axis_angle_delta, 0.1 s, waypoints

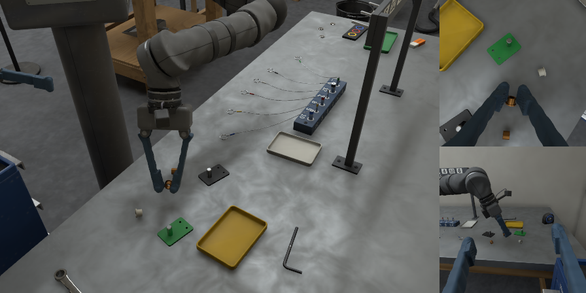R 466 -38 1050, 56 82 -7, 82 -55 15, 124. L 610 229 901, 39 -9 -92, -22 -98 0, 13. Camera 1202 269 1486, -76 9 -64, 13 99 -2

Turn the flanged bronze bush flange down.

right position: 0.0 0.0 0.0; rotation: -0.38 0.09 -0.92 0.1
left position: 0.4 0.0 -0.5; rotation: -0.30 -0.81 -0.50 25.1; gripper: 1.2
